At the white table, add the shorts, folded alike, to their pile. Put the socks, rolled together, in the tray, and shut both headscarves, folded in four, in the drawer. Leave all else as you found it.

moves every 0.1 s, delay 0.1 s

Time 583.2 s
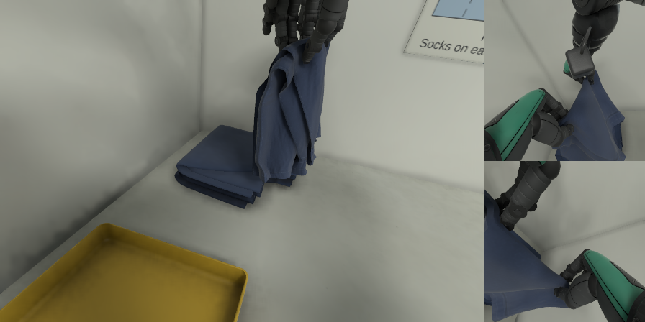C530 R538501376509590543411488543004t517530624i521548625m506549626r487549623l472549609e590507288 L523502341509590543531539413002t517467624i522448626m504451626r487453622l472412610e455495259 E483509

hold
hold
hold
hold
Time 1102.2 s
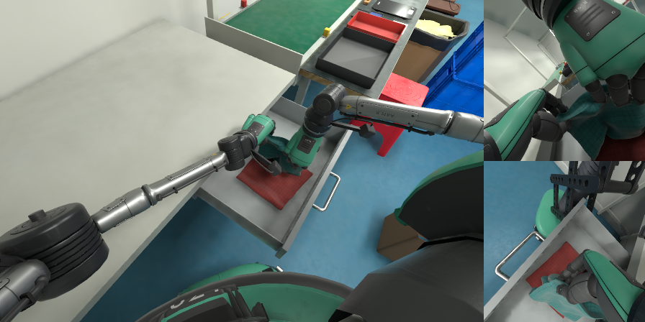C557 R551634340520589541452545425002t514535625i521552626m504552626r487549623l472549609e610554290 L524635359520589541452546425000t518458622i523442626m504447625r487451621l472449609e442580266 E480552

R488519481497500502500 L487520481497500502500
R488518480497500502500 L487519482497500502500
R488517481497500502500 L489517483497500502500
R489516483498500502500 L489517483497500502500
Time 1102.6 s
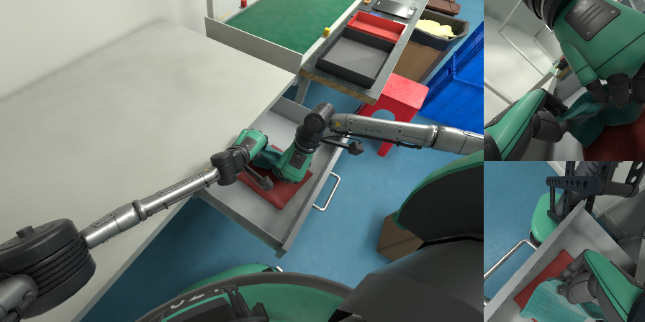C557 R546642332518591537451541423002t514535625i521552626m504552626r487549623l472549609e609558290 L518643351518591537451541423000t518458623i523442626m504447625r487451621l472449609e437583262 E480552

R490515484498500502500 L489515484497500502500
R489514484497500502500 L489515484497500502500
R490513484497500502500 L490513485497500502500
R491512486497500502500 L491512486497500501500
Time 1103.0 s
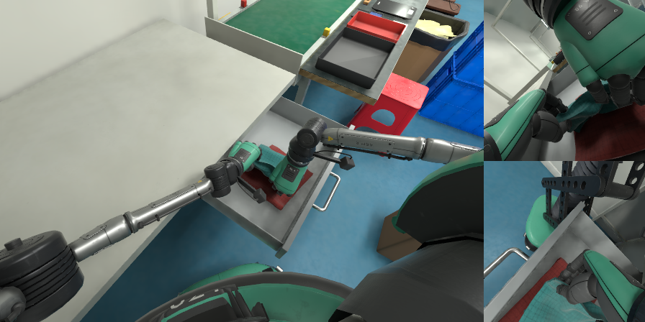C557 R542648325515593534450537422002t514535625i521552626m504552626r487549623l472549609e607562289 L514650344515593534450537422000t518458623i523442626m504447625r487451621l472449609e433585258 E480552

R492510487498500502500 L492510488498500501500
R493509489498500501500 L493509489498500501500
R495505493 L495505493
R498502497
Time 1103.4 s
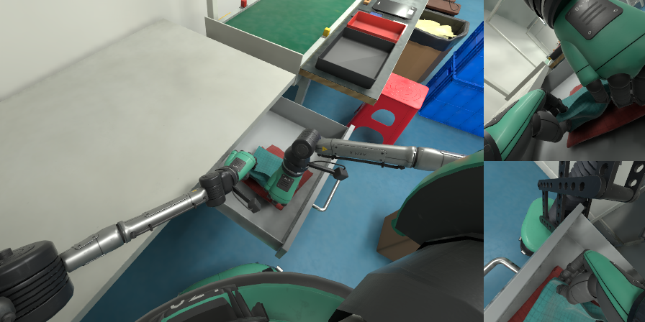C557 R539653320513594531449533421002t514535625i521552626m504552626r487549623l472549609e606565288 L511654339514594531449533421000t518458623i523442626m504447625r487451621l472449609e430587255 E480552

L500500500
hold
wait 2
R498499498499500501500 L499499498498500501500e497495505
R497499497497500502500 L498499496497500502500e495492507
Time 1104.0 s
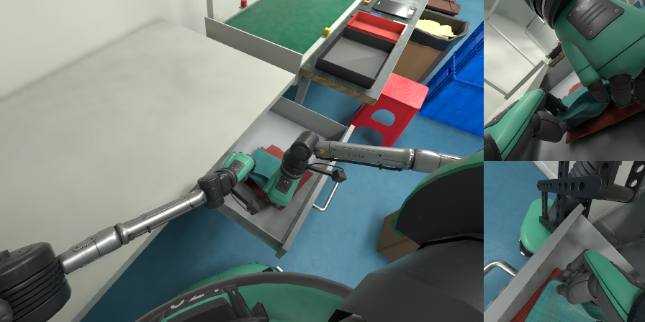C557 R538653319513594530449533420002t514535625i521552626m504552626r487549623l472549609e606565288 L510655338513594530449533421000t518458623i523442626m504447625r487451621l472449609e430587255 E480552

R496498495496500503500 L496499495496500503500
R497498495495500503500 L496499494495500503500
R497498494495500503500 L496499494495500503500
R496499494495500503500 L496499494495500503500
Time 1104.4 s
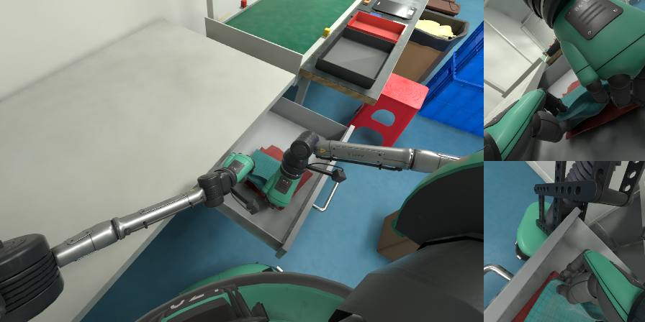C557 R537653317510596526448527419002t514535625i521552626m504552626r487549623l472549609e606565288 L509655337510596525448527419000t518458623i523443626m504447625r487451621l472449609e428584258 E480552

R496499494496500503500 L496499494496500503500
R497499496496500502500 L496498495496500503500
R498499498
R499499499499500501500
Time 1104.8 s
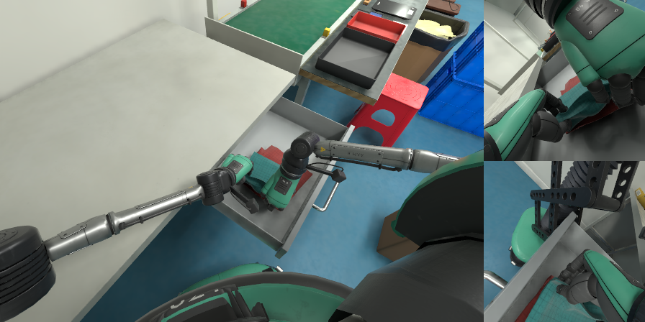C557 R535653315506598520447520417002t514535625i521552626m504552626r487549623l472549609e605566288 L507654334506598520447520418000t518458623i523443626m504447624r487451621l472449609e426581260 E480552

hold
hold
hold
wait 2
R502494502501500499500 L502494502501500499500
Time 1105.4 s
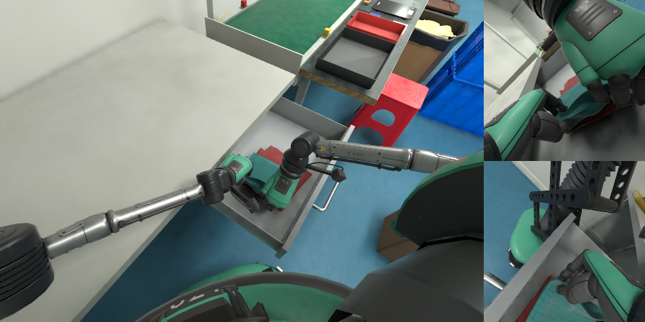C557 R535653315505598519447519417002t514535625i521552626m504552626r487549623l472549609e605566288 L507654334506598519447519418000t518458623i523443626m504447624r487451621l472449609e426581260 E480552

R503488504502500499500 L503488504502500499500
R504483507503500498500 L504483506502500499500
R504482507503500498500 L505482507503500498500
R506481509503500498500 L506481508503500498500
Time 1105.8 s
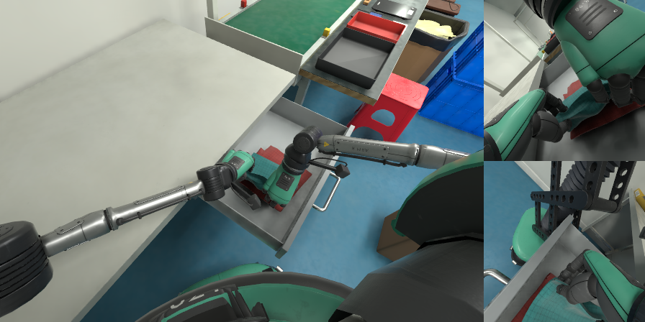C557 R536648317507597522448522418002t514535625i521552626m504552626r487549623l472549609e607564288 L508650336507597521447522418000t518458623i523443626m504447624r487451621l472449609e425580261 E480552

R507480509503500498500 L507480510503500498500
R508479511503500498500 L508478511504500498500
R508478513504500497500 L509477512504500497500e502494507
R510476514504500497500 L509476513504500497500e502494508
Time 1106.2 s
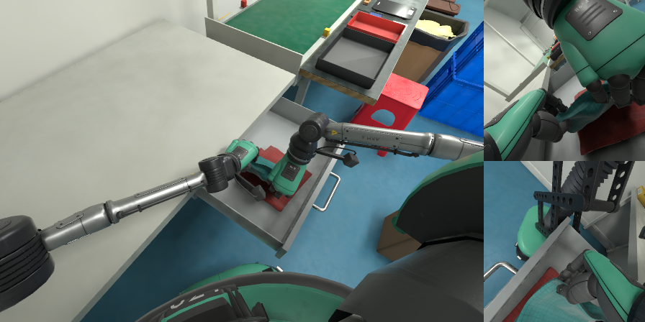C557 R539640321510596526448527419002t514535625i521552626m504552626r487549623l472549609e609559289 L511641340510596526448527419000t518458623i523443626m504447624r487451621l472449609e426579262 E480552

R510475515504500497500 L510474515505500497500e504494508
R512473518505500497500 L511473517505500497500e506494508
R512472520505500497500 L513471519505500497500e509493509
R513472521505500497500 L514472520505500497500e511493510
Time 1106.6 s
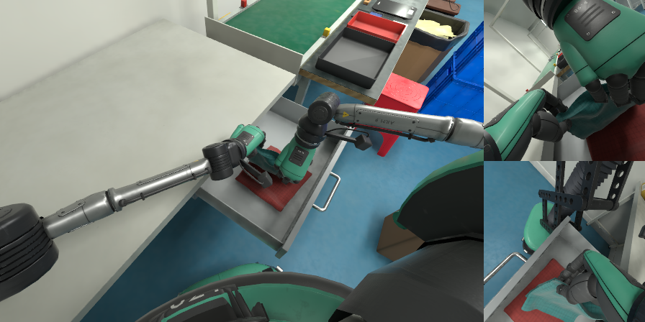C557 R544629328514594532450535421002t514535625i521552626m504552626r487549623l472549609e611553289 L516631347514594532449535421000t518458623i523442626m504447624r487451621l472449609e427576265 E480552

R514474521505500497500 L514474521505500497500e512494510
R514480521505500497500 L513479521505500497500e514495509
R514485521504500497500 L514485520504500497500e516496508
R513489520503500497500 L513488519504500497500e517496507
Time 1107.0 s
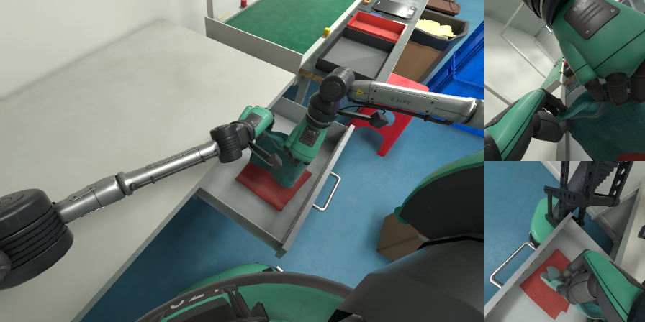C557 R549620336518591538451542423002t514535625i521552626m504552626r487549623l472549609e613548289 L521622355518591538451542424000t518458622i523442626m504447625r487451621l472449609e432574269 E480552

R512491519503500497500 L512491519504499498500
R511493518503500498500 L512493518503500498500
R511494518503500498500 L512494517503500498500
R511496516503500498500 L511495516503500498500
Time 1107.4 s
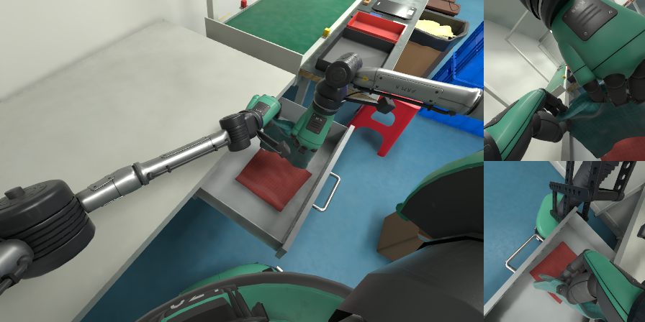C557 R554617344520589542452546425002t514535625i521552626m504552626r487549623l472549609e613547290 L527618363521589541452546425000t518458622i523442626m504447625r487451621l472449609e439572272 E480552

R510497515503500499500 L510496515
R509498514502500499500 L509498514502500499500
R508498513502500499500 L508498512502500499500
R505499508 L505499507
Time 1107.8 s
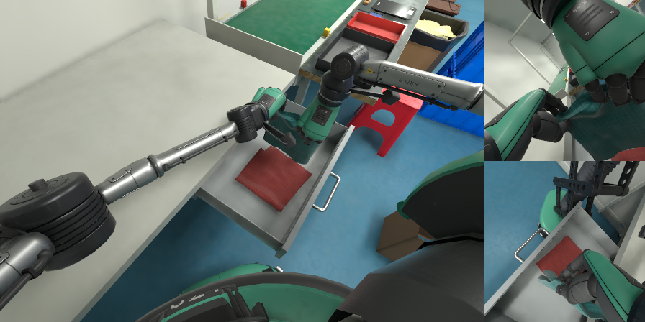C557 R558616350522587544453549426002t514535625i521552626m504552626r487549623l472549609e613547290 L531617369522587544453549427000t518458622i523442626m504447625r487451621l472449609e447570274 E480552

hold
hold
L500499500
hold
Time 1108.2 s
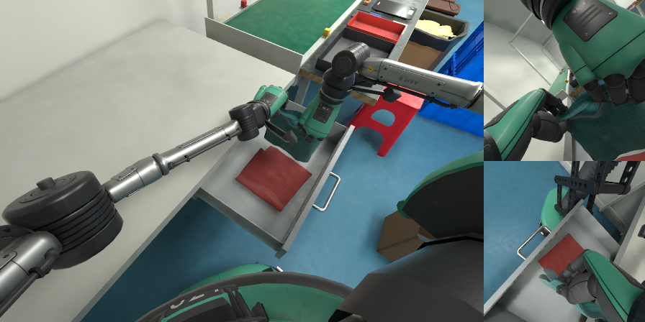C557 R559615352522586545453550427002t514535625i521552626m504552626r487549623l472549609e612548291 L531617371523587545453550427000t518458622i523442626m504447625r487451621l472449609e449570274 E480552

hold
hold
hold
hold
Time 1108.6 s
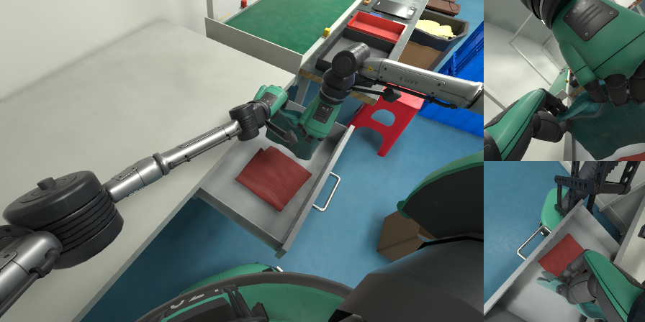C557 R559615352522586545453550427002t514535625i521552626m504552626r487549623l472549609e612548291 L531617371523587545453550427000t518458622i523442626m504447625r487451621l472449609e449570274 E480552

hold
hold
hold
hold
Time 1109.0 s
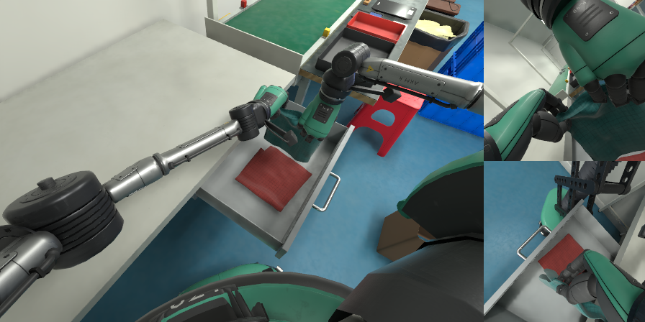C557 R559615352522586545453550427002t514535625i521552626m504552626r487549623l472549609e612548291 L531617371523586545453550427000t518458622i523442626m504447625r487451621l472449609e449570274 E480552

hold
hold
R498503497 L498503497
R496506494 L496506494
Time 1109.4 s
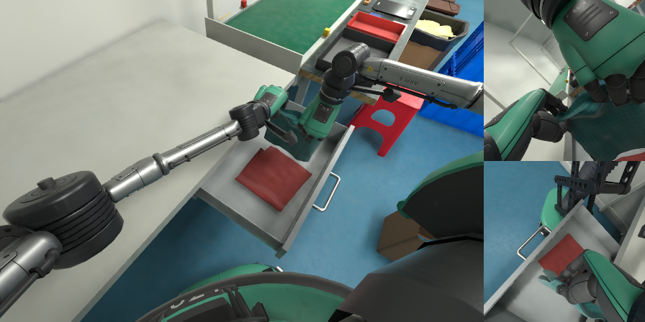C557 R559615352522586545453550427002t514535625i521552626m504552626r487549623l472549609e612548291 L531617371523586545453550427000t518458622i523442626m504447625r487451621l472449609e449570274 E480552

R494508491499500500500 L494509491499500500500
R493508489 L493508490
R492509488499500501500 L492509488499500501500
R491509486499500501500 L491509487
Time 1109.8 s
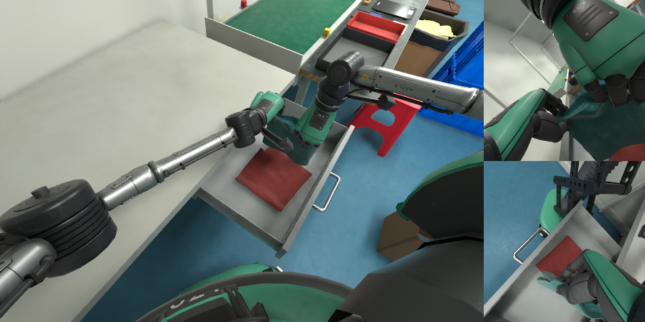C557 R557619348522587544453549427002t514535625i521552626m504552626r487549623l472549609e612548290 L529620367522587544453549427000t518458622i523442626m504447625r487451621l472449609e446573273 E480552

R490508485499500501500 L490509485499500501500
R489507483499500501500 L489508484
R488508481498500501500 L489508481498500501500e481506493
R488509480498500501500 L487508480e480505493
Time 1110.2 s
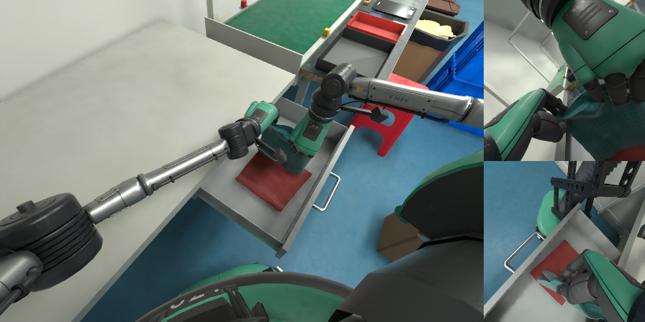C557 R553622342521588543453548426002t514535625i521552626m504552626r487549623l472549609e612549290 L525624361521588543452548426000t518458622i523442626m504447625r487451621l472449609e441576269 E480552

R487510480498500502500 L487510480497500501500
R487511480498500502500 L487513481497500502500
R488515480497500502500 L488516481496500502500
R488518481496500502500 L488518481496500502500
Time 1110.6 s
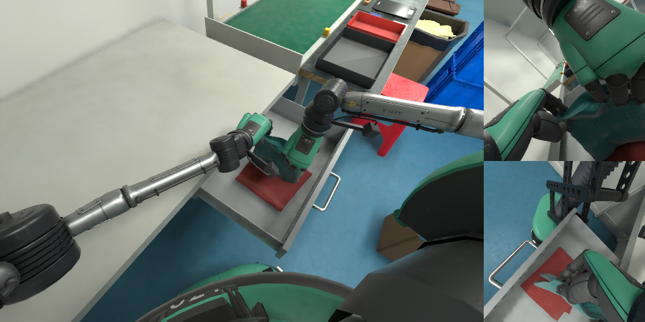C557 R548627334519590540452544424002t514535625i521552626m504552626r487549623l472549609e612551289 L520628353519590540451544424000t518458622i523442626m504447625r487451621l472449609e433578266 E480552

R489519482496500503500 L489519482496500502500
R489520484496500503500 L490520484496500503500
R490521485496500503500 L490522486496500503500
R491522486496500502500 L491522487496500503500
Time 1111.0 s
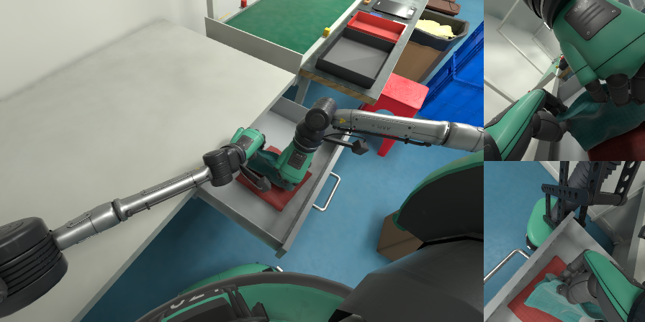C557 R543635327516592535450538422002t514535625i521552626m504552626r487549623l472549609e611555289 L515636346516592535450538422000t518458622i523442626m504447625r487451621l472449609e429581262 E480552

R492521487496500502500 L491522488496500502500
R493521488497500502500 L492521488496500502500
R493520489497500503500 L493520489497500502500
R494518490497500502500e495507501 L494518491497500502500
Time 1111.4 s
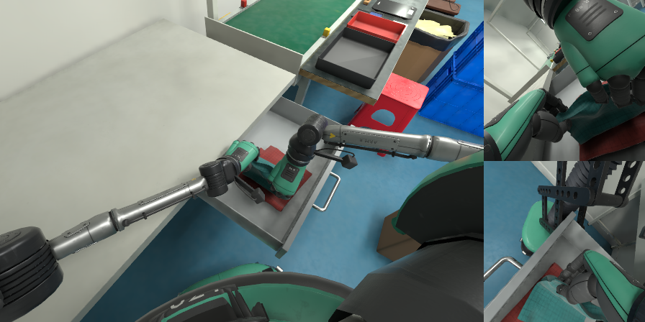C557 R540644321513594530449533420002t514535625i521552626m504552626r487549623l472549609e609560288 L512645341513595530449532420000t518458623i523442626m504447624r487451621l472449609e428582259 E480552

R494516491497500502500 L494517492497500502500
R495515493497500502500 L494516493497500502500
R495514493497500502500 L495515493497500502500e499500500
R496512494498500502500 L496512494498500502500e499500501
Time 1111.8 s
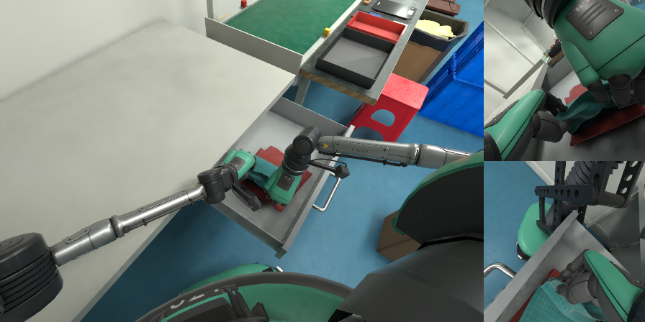C557 R537651318510596526448528419002t514535625i521552626m504552626r487549623l472549609e607563289 L509652337511596526448528419000t518458623i523442626m504447624r487451621l472449609e428584258 E480552

R498507496 L498507497
hold
R500500500
hold
hold
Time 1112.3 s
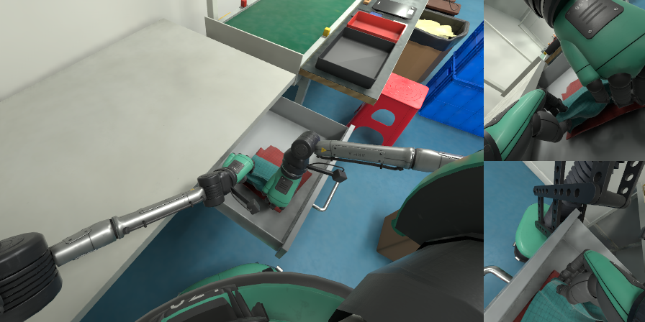C557 R537653317509596525448526419002t514535625i521552626m504552626r487549623l472549609e606565288 L509655336509596525448526419000t518458623i523442626m504447624r487451621l472449609e427584258 E480552

hold
R498499498498500501500 L499499498498500501500
R497499496497500501500 L497499496497500501500
R496499495496500502500 L496500494496500502500
R496500495496500502500 L495501494496500503500
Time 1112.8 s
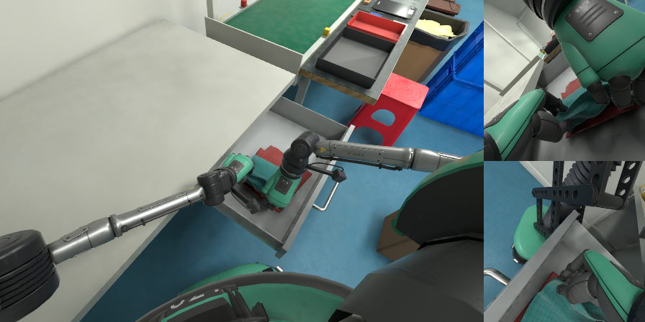C557 R536653316508597522448523418002t514535625i521552626m504552626r487549623l472549609e606565288 L508655335508597522448523418000t518458623i523443626m504447624r487451621l472449609e427583258 E480552

R496500494496500503500 L496499494496500503500
R497500494496500503500 L496499494496500503500
R497499494496500502500 L497500495496500502500
R497499496497500502500 L497500496496500502500
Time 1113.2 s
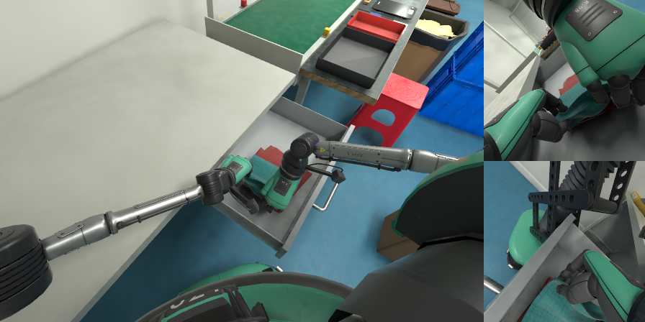C557 R534653313504598517447517417002t514535625i521552626m504552626r487549623l472549609e605566288 L506655332504598517447517417000t518458623i523443626m504447624r487451621l472449609e425581260 E480552

hold
R500500499 Li497520492
hold
hold
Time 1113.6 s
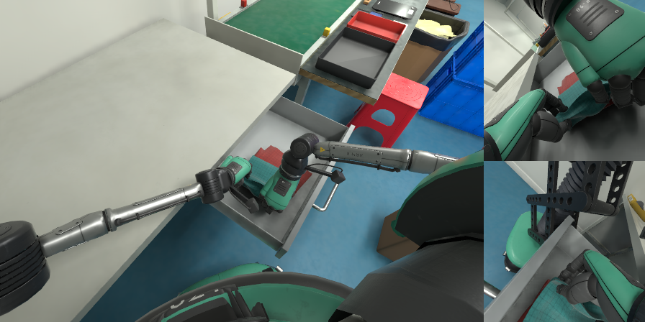C557 R533653312503599515447514417002t514535625i521552626m504552626r487549623l472549609e605566288 L506655332503599514447514417000t518458623i524443626m504447624r487451621l472449609e425580261 E480552

hold
R500500500499500500500t505532486i499483492m501492495r500500499l499502500 Lt500477489i496516493m501505497r500497501l500498501
Rt503513495i500498498m500504499r500511501l498510501 L500499499499500501500t498495497i497503497m500494500r500492500l498489501
R499499500498500501500t502491499i501514500m500513499r500520500l498522501 Lt497516502i499487500m500482501r499481501l499482501
R499499499t502482500i501521499m500518500r501519499l500523500 L500499499499500501500t498524502i499483499m500485500r500479500l500480500
R499499499498500501500t501478500i501521498m501515499 L500500499499500501500t498526502i499482500m500486500r501485500
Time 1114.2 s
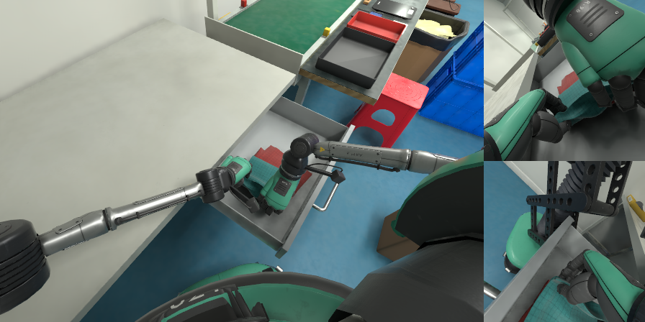C557 R533653312503599513447513416006t514537624i520557626m504558625r486560623l470559610e605566288 L505654331502599513447513416004t516459622i522440625m504440625r487443622l471439610e425580261 E480552

R499500499499500501500t500487500i500512499m500512500r501509499l501508499 L499499500498500501500t499513500i499491499m500491500r501491499l501492499
R499500500499500501500t500496500i500504500m500506500l501505499 L499499500498500501500t500504500i500498500m500494501r500495499l501494499
R500500500498500501500 L499499500498500501500r500496500
R500499500498500501500i500499500 L500500498498500501500
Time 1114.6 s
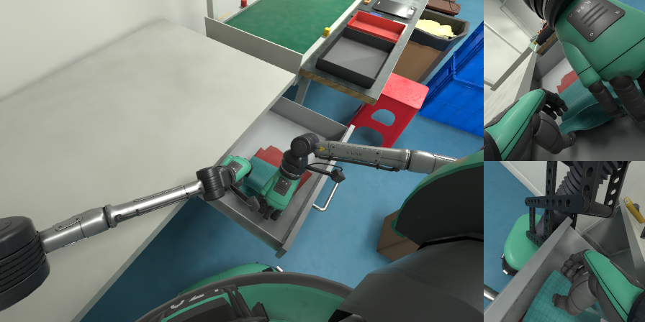C557 R533653312501599512447510416043t515517624i521576625m504575625r488575622l472576609e605567288 L505654331501599511446510416043t515483624i521424625m504425625r488426621l472424610e425579262 E480552

R500499499499500501500t500501500i500499500
R499499499499500501500 L500499499499500501500
R500499499499500501500 L500499500499500501500
hold
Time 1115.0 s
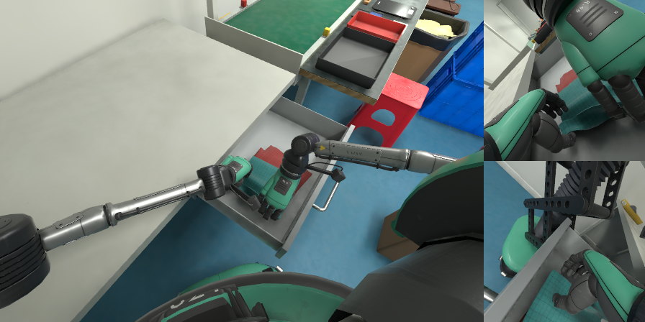C557 R533653311500600509446508416042t515518624i521575625m504575625r488576622l472578609e605567288 L505654331500600509446508416043t515482624i521425625m504424626r488424622l472422609e425578263 E480552

R500500500
hold
hold
hold
R499500498499500501500 L499500498499500501500
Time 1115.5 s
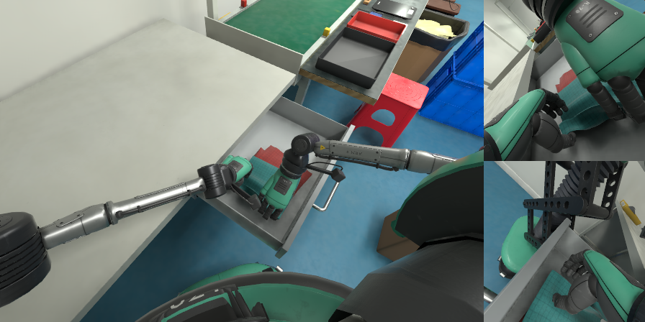C557 R533653311499600509446507416042t515518624i521575625m504575625r488576622l472578609e605567288 L505654331499600509446507416043t515482624i521425625m504424626r488424622l472422609e425578263 E480552

R498500496498500501500 L497500495498500501500
R497499494497500501500 L496499494497500501500
R496499494497500501500 L496499494497500502500
R497499494497500502500 L497499495
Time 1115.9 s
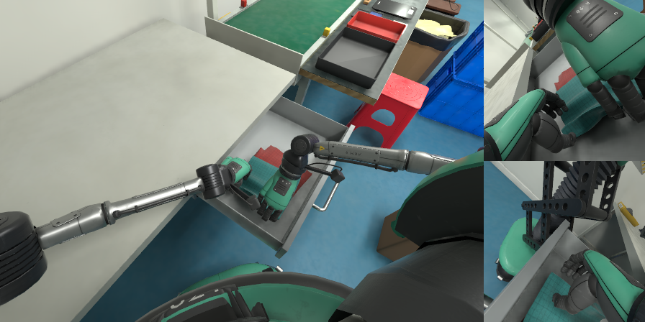C557 R532653310498600506446504416042t515518624i521575625m504575625r488576622l472578609e604567288 L504654329498600506446504416043t515482624i521425625m504424626r488424622l472422609e424577263 E480552

R497499495 L497500495498500502500
R498498496498500501500 L498499496498500501500
R498497497498500501500 L498497497498500501500
R499493498 L499493497498500501500e497493504
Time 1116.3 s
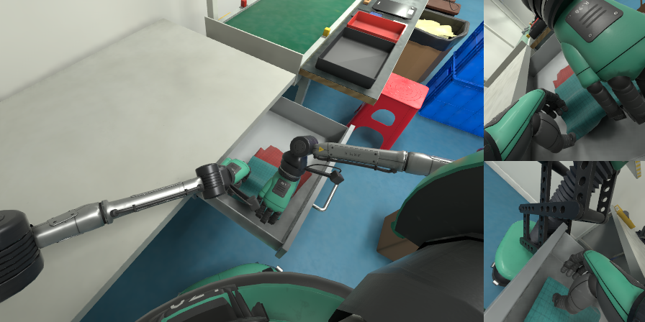C557 R531652308496600503446500416042t515518624i521575625m504575625r488576622l472578609e604568288 L503654327496600503446501416043t515482624i521425625m504424626r488424622l472422609e424577263 E480552

R500489498499500501500 L499488498
R500484499 L500484499499500501500
R501482499 L500482499
R501480499 L501479499
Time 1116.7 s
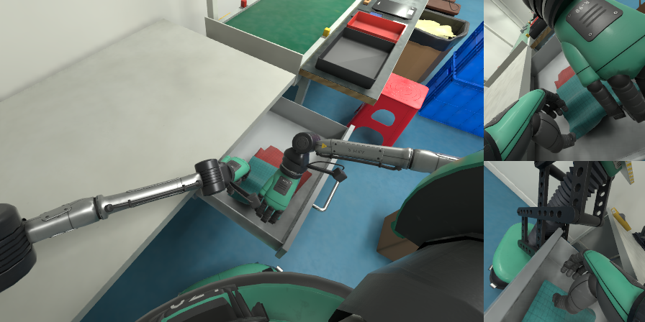C557 R530648307495600502446499416042t515518624i521575625m504575625r488576622l472578609e605566288 L502649326495600501446498416043t515482624i521425625m504424626r488424622l472422609e422574265 E480552

R502479500 L501478499
R501477500 L502477500
R502476500 L502476500501500499500
R502477500 L502477500e494490504
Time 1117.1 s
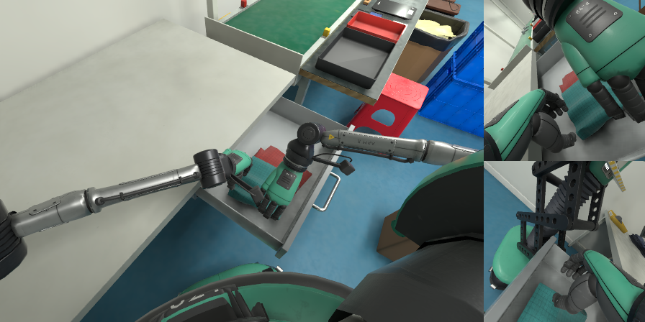C557 R531639307495600502446499416042t515518624i521575625m504575625r488576622l472578609e608562288 L503640326495600502446498416043t515482624i521425625m504424626r488424622l472422609e420572266 E480552

R502479501501500499500 L502480500
R501486501 L502486500
hold
L500499500
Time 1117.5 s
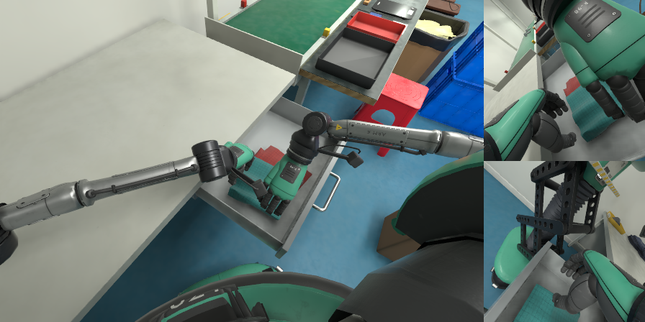C557 R532632307496600503446500416042t515518624i521575625m504575625r488576622l472578609e610557288 L504633326495600502446499416043t515482624i521425625m504424626r488424622l472422609e418568267 E480552

hold
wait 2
R502496500500503501500t500503500i500498500m500497500r500497500l500496500 L500494500
R504491501499506501500i500499500m500499500r500496500 L499488499
R506488501499508501500t500513498i500494499m500496499l500496500 L499483499
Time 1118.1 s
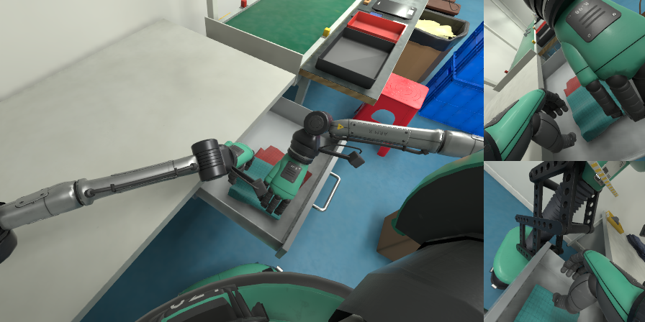C557 R532631307495600503444500417040t515519624i521574625m504574625r488574622l472576609e611557288 L504632326496600502446499416043t515482624i521425625m504424626r488424622l472422609e418568267 E480552

R507488502499508501500t499503500i500497500m500497500 L499482499
R508489502498509501500t500509498i500495499m500496499 L499482499
R508488502498510501500t500496501i500500501m500499501 L499482499
R509489502498510501500 L499481499
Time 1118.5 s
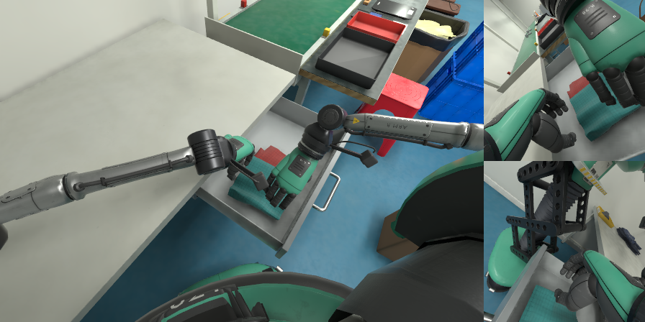C557 R535626308494600501435497424027t515528623i521570625m504570625r488572622l472573609e614550286 L503625326496600502446499416043t515482624i521425625m504424626r488424622l472422609e416566268 E480552

R511490502498511502500 L498481498
R512492503498511503500 L498482498e495490503
R513494503498512503500 L498483498
R514496503497512503500 L498485498
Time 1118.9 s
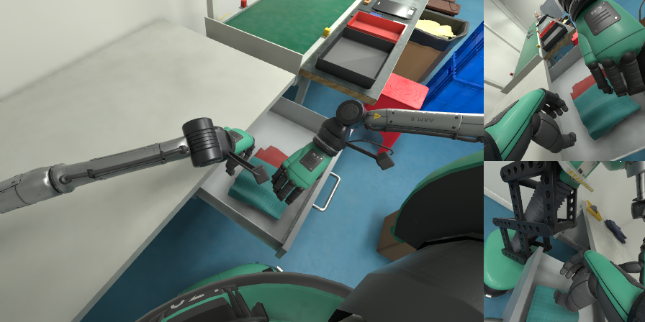C557 R539623309491600500424493435033t515523624i521571626m504571626r488572622l472573609e618541283 L503618326496600502446500416043t515482624i521425625m504424626r488424622l472422609e415563269 E480552

R516498503497513503500 L497486498
R518500503497514504500 L496488498
R521501503497514504500 L496490498
R525502503496515505500 L495491498
